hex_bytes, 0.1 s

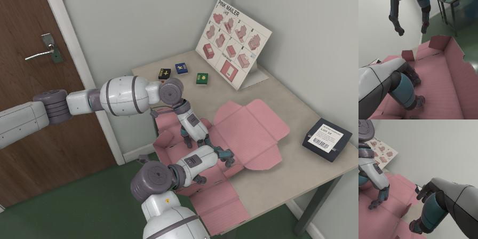R 53 719 461, 39 89 23, 77 -45 45, 70, tips 21 13 154, 30 103 155, 6 103 155. L 1 841 637, 1 100 0, -74 1 67, 39, tips 21 -28 153, 30 -88 155, 6 -88 155. Base. Camera 864, -5 72 69, 100 7 0

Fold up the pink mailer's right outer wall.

72D7537E37917FE7FB680800800800800800800800800800800800800800800800CCF800800800800800800800800800800800800
